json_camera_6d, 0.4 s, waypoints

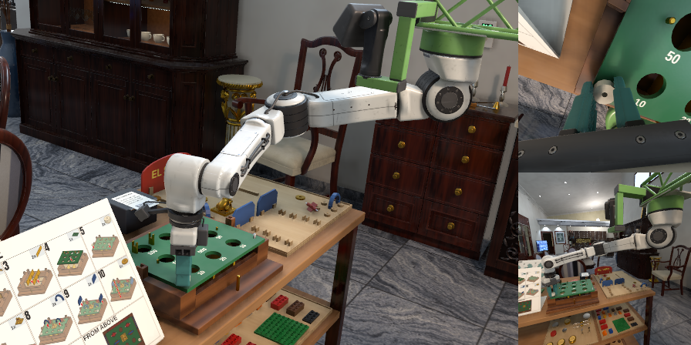R -156 213 1176, -8 93 35, -4 -35 94, 25. Base. Camera 720, 8 -93 -35
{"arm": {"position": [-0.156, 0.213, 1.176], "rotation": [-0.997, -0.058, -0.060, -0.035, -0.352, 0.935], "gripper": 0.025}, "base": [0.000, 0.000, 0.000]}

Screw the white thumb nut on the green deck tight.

{"arm": {"position": [-0.156, 0.213, 1.176], "rotation": [-0.685, -0.310, 0.659, 0.724, -0.188, 0.664], "gripper": 0.019}, "base": [0.000, 0.000, 0.000]}
